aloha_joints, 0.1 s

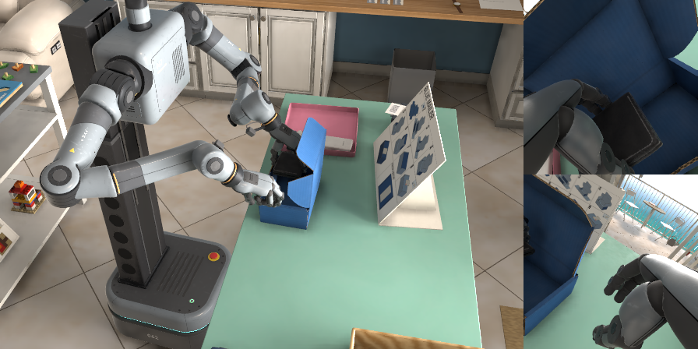R joints -9 72 -8 136 50 -49 39, 482 -246 972, 4 22 -97, 97 22 10, 44, tips 16 17 124, 26 77 125, 6 77 124, -13 40 67. L joints 31 33 -62 119 7 -90 76, 488 14 900, 0 -1 -100, -100 -3 0, 83, tips 16 0 124, 28 -99 125, 6 -99 125, -14 -43 56. Torso joints 692. Base. Camera 822 -1305 1985, -24 73 -64, 96 29 -2
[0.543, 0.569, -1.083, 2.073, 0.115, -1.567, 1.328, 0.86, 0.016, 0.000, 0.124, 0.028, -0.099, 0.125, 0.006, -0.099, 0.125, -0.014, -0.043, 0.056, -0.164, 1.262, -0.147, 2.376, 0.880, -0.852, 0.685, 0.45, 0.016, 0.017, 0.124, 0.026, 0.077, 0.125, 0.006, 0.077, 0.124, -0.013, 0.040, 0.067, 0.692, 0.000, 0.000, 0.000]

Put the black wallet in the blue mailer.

[0.535, 0.567, -1.091, 2.031, 0.104, -1.521, 1.328, 0.70, 0.020, -0.033, 0.123, 0.027, -0.081, 0.127, 0.006, -0.083, 0.124, -0.013, -0.043, 0.056, -0.163, 1.262, -0.148, 2.377, 0.879, -0.853, 0.686, 0.45, 0.017, 0.017, 0.124, 0.027, 0.076, 0.125, 0.006, 0.077, 0.125, -0.013, 0.041, 0.066, 0.692, 0.000, 0.000, 0.000]
